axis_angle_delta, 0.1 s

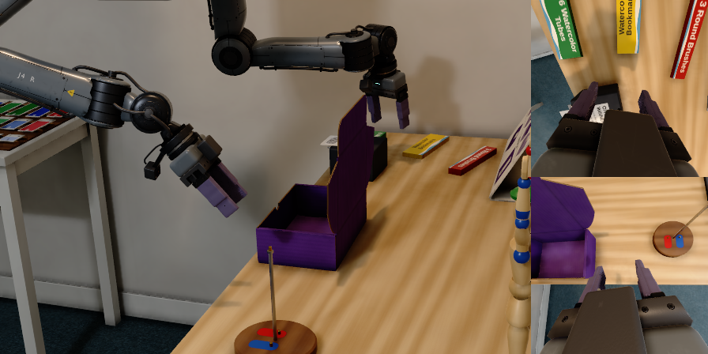R 245 -263 176, 63 9 -77, 15 -99 0, 56. L 363 448 119, 8 19 -98, 90 -43 -1, 75. Base. Camera 809 -1534 730, -34 87 -35, 94 35 -5

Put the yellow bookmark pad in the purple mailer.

right position: 0.0 0.0 0.0
left position: 2.6 5.6 -0.3; rotation: -0.14 -0.03 0.99 3.5
base: 0.0 0.0 0.0
